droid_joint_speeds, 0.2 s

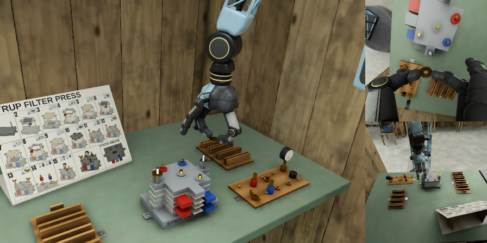R joints -20 59 10 106 -30 18 19, 599 291 1058, 0 0 -100, 82 58 0, 22, tips 0 -24 158, 30 100 174, 0 21 160, -30 100 174. Torso joints 904. Base. Camera -208 553 1481, 90 -18 -40, -17 -98 6

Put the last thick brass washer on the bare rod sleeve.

[-0.21, 0.18, -0.13, -0.19, 0.32, -0.04, 0.50, 0.95, 0.000, 0.000, 0.000, 0.000, 0.000, 0.000, 0.000, 0.000, 0.000, 0.000, 0.000, 0.000, 0.000, 0.000, 0.000, 0.00]
